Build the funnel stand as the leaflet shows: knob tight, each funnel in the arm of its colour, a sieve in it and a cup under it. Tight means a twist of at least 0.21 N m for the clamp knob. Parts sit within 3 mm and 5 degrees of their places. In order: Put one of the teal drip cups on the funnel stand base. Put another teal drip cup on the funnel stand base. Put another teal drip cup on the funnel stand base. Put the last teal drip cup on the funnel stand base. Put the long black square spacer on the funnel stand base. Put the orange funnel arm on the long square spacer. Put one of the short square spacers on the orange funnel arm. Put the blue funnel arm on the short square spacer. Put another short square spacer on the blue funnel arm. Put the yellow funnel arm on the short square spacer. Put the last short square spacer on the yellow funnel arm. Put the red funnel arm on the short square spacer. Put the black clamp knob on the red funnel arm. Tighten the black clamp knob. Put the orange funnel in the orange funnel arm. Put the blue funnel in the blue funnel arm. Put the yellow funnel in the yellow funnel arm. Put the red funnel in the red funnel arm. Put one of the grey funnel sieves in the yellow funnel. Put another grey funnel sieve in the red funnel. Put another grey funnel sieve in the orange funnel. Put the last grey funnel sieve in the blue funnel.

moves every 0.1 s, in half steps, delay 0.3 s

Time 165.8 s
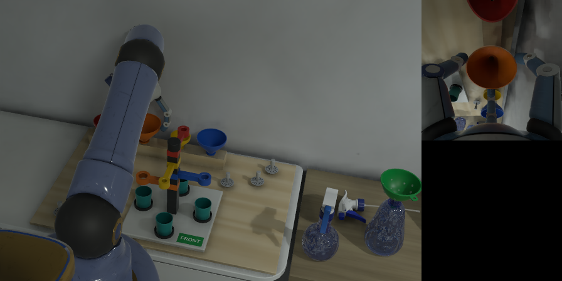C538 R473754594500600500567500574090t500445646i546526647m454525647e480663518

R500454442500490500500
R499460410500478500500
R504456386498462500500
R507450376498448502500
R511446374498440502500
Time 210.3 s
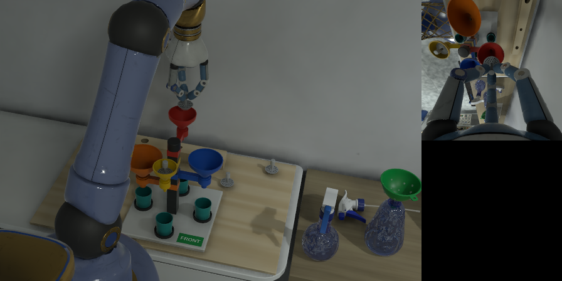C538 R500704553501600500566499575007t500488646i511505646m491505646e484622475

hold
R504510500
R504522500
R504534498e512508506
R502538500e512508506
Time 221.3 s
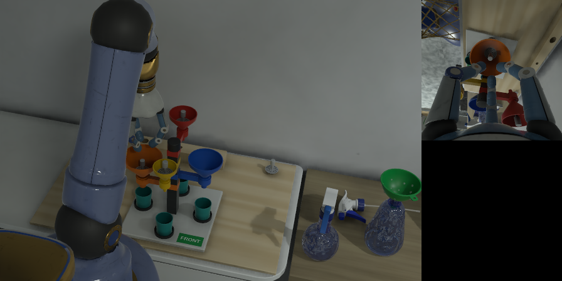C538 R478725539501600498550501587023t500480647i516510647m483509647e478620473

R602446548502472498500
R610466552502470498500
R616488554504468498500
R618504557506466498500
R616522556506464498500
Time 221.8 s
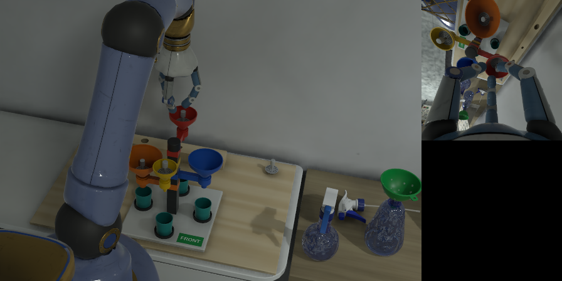C538 R502704550501600501527499596023t500481646i517510647m483510647e485621473

R614536554506464500500
R608552552506464500500
R604564548506464498500
R594578546506464498500
R586590541506466500500
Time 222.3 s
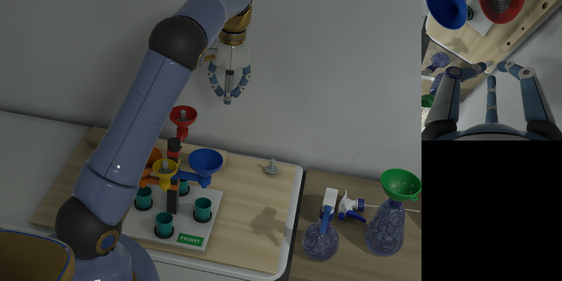C538 R531710564499600505496495600023t500481646i517510647m483510647e503636485

R577602537506468500500
R567610533506470500500
R553616526506474500500
R543620522506476500500
R533614515504480498500
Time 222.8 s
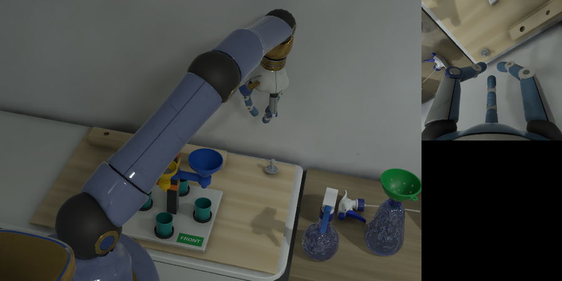C538 R552733574496600509468490594023t500481646i517510647m483510647e517660497

R524602511502486498500
R512580506
R506558504
R504528502
R502512500
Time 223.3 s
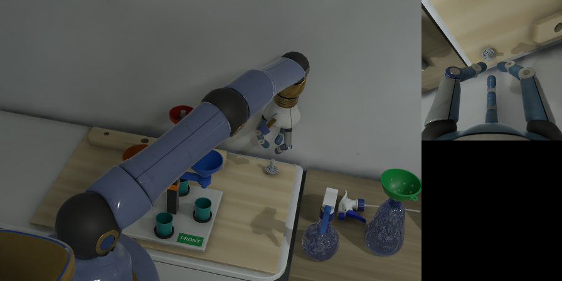C538 R560758577493599510454488588023t500481646i517510647m483510647e521679502

hold
hold
R500512500
R498524502502500498500
R498530502
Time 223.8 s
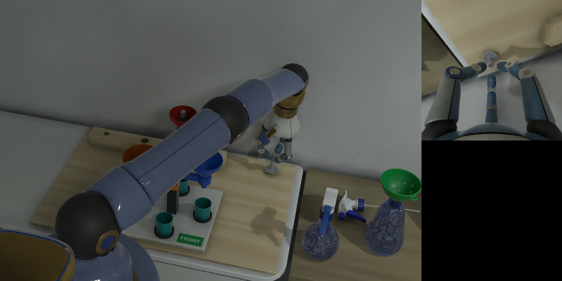C538 R560763578494599510454488588023t500481646i517510647m483510647e522684504

R500526500
R500516500
R500506500
hold
hold
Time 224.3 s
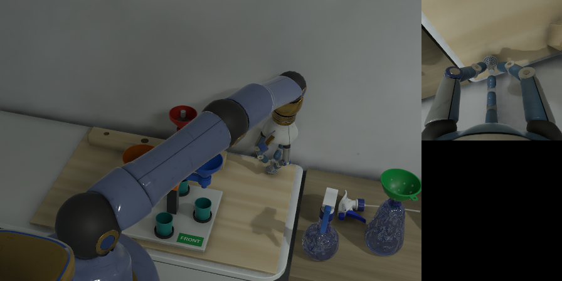C538 R560769578495599511454488588023t500481646i517510647m483510647e522686504

Rt500502501i497498500m503498500
Rt500504501i495497500m505497500
Rt500505500m505497500
Rt500506500i495497500m505497500
Rt500506500i495497500m505497500
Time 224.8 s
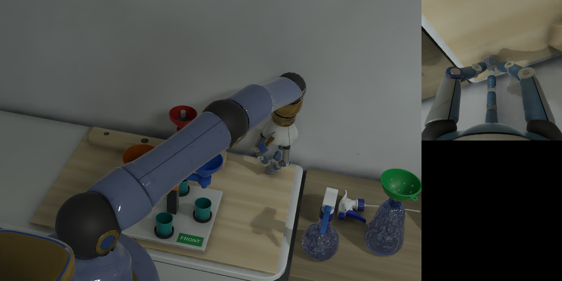C538 R560769578495599511454488588018t500482647i515509647m485508647e522687504

Rt500506500i495497500m505497500
Rt500503499i496498498m504498498
Rt500505496i492495494m508496494
Rt500508494i488493492m512493492
Rt500509495
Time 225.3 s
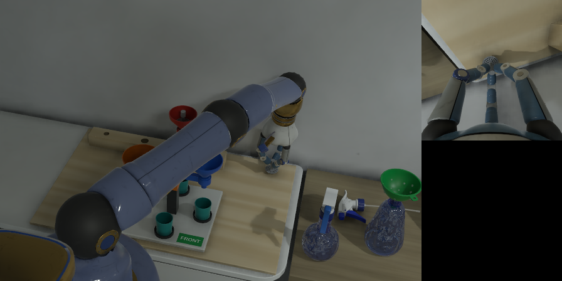C538 R560769578495599511454488588008t500488648i511507648m489506648e522687504

R500496500m511494494
R498486496
R492472492e509466484
R477456475500496500500
R460440456500490502500
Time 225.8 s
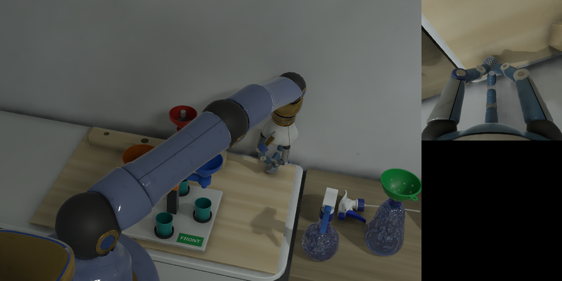C538 R560768578495599511454488588007t500488646i510506647m490505646e522685503

R448424442500484502500
R442414436498478502500
R439408434498474502500
R439406434498472502500
R439406434498470502500
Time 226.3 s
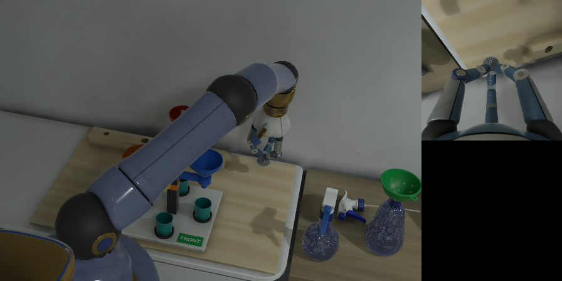C538 R550752567494599511445487583007t500488646i510506647m490505646e523660491

R439406434498470502500
R439408432498470502500
R437412432498472502500e459432428
R433420429498474502500
R433432427498476502500
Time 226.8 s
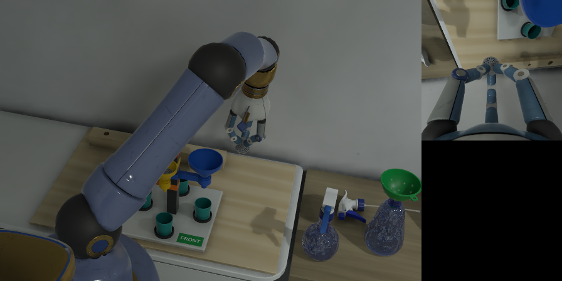C538 R534729550492599510426488566007t500488646i510506647m490505646e513636473

R437462432498482504500
R446494442498488504500
R461518460498492504500
R477526477498496502500
R490520490
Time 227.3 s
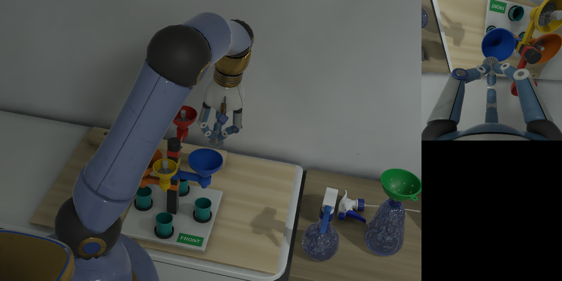C538 R517716533491599508416488552007t500488646i510506647m490505646e498622457

hold
hold
hold
R500514504496500498500
R498528506494500496500
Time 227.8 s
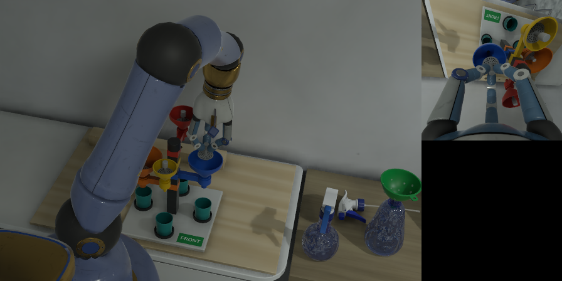C538 R514720530490599507415488551007t500488646i510506647m490505646e497621457

R498542506496500496500
R500548502
R500544500
R500532500
R498516500
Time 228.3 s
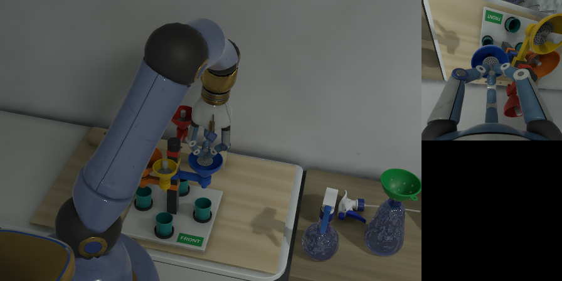C538 R514728530492600504415491551007t500488646i510506647m490505646e501623461

hold
R500500500
hold
Rt500506497i492494495m509496495
R500500500t500502499i497498499m503499499
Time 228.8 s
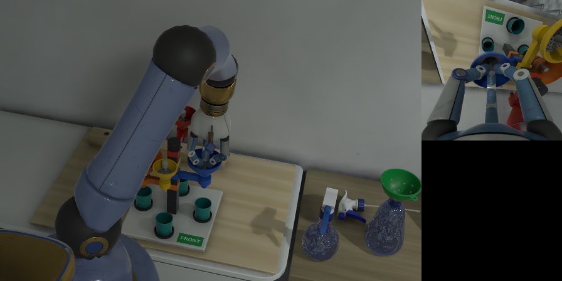C538 R514732531492600504415491551007t500488646i510506647m490505646e503625462

R500502500t500499500i500501500m499500500
Rt500499500i501501500m499501500
R500500500t500498500i502501500m498501500
R500498500t500498500i502501500m498501500
R500494500t500497500i502502500m497501500
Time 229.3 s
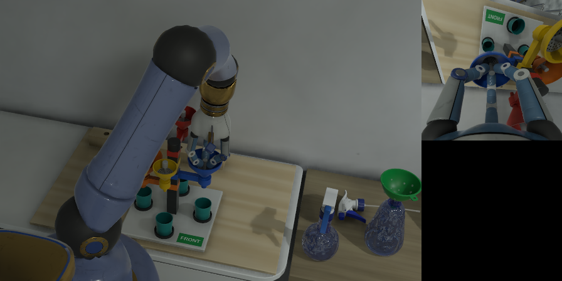C538 R514732531492600504415491551010t500487647i511507647m489506647e503625462

R500484500t500498500i502501500m498501500
R500470500m498501500
R500452500m499501500
R500442498
R500458500
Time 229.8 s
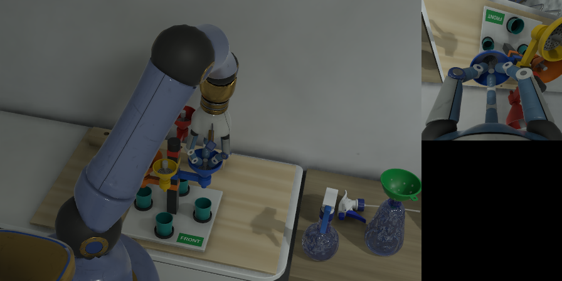C538 R514729531492600504415491551016t500484647i514508647m486507647e501624461

R500484500
hold
hold
R506482492500502500500t500498500i502501500m498502500
R519462485500506498500t500492500i507504500m494504500
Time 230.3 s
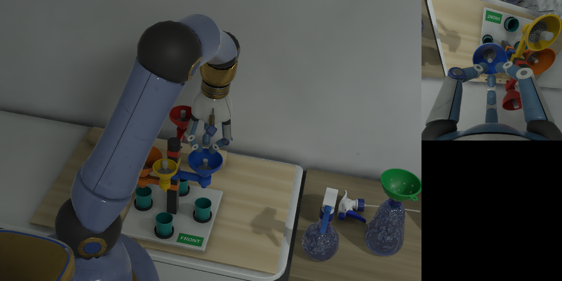C538 R514721531492600504415491551017t500483647i514508647m485508647e497621459

R537444467498516498500t500487500i512507500m489507500
R556434454496524498500t500484500i515508500m486508500
R570428441496534496500t500483500i516509500m484509500
R579426433496540494500t500483500i516509500m484509500
R583428427494542494500t500487500i512507500m488507500
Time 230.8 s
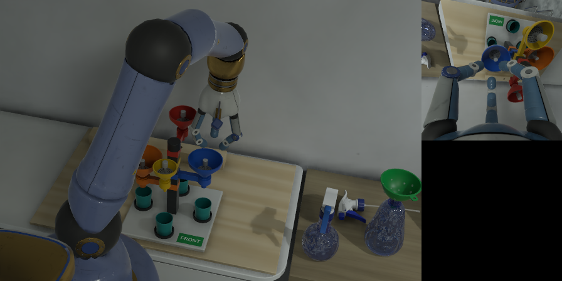C538 R521711524494600504420493560041t500471647i525514647m476514647e491618454

R585432427492540496500
R583442431494536498500
R575454435494528498500m498501500
R558476450496516498500
R539492465
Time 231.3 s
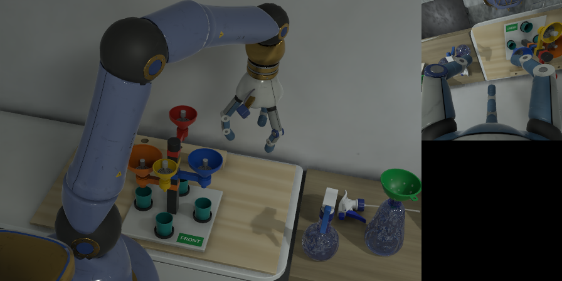C538 R542693506499600502445498583078t500452647i541523647m459523647e485616449

R521500483498502500500
hold
hold
hold
hold
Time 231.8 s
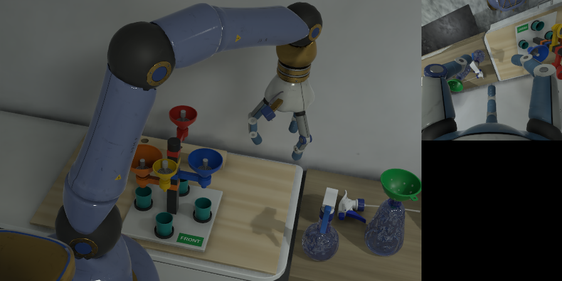C538 R550690498499600500451500587079t500452647i541524647m459524647e488617448

hold
hold
hold
hold
hold
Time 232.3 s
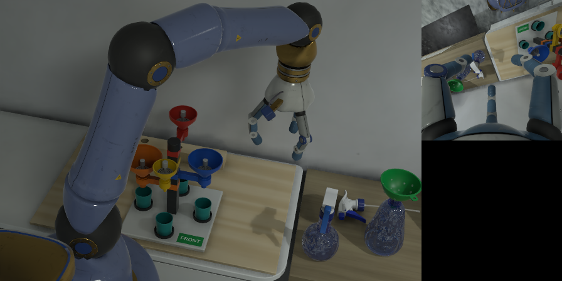C538 R550690498500600500451500587079t500452647i541524647m459524647e488617448

hold
hold
hold
hold
hold
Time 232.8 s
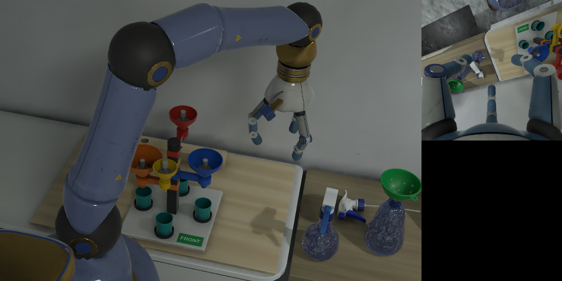C538 R550690498500600500451500587079t500452647i541524647m459524647e488617448

hold
hold
hold
hold
hold
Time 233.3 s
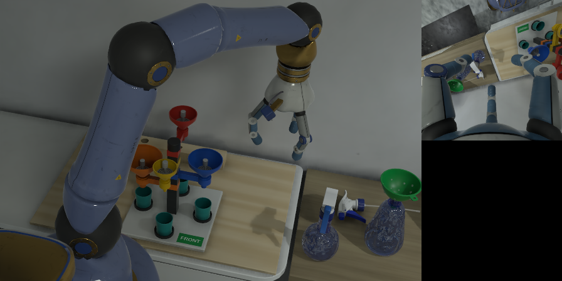C538 R550690498500600500451500587079t500452647i541524647m459524647e488617448

done
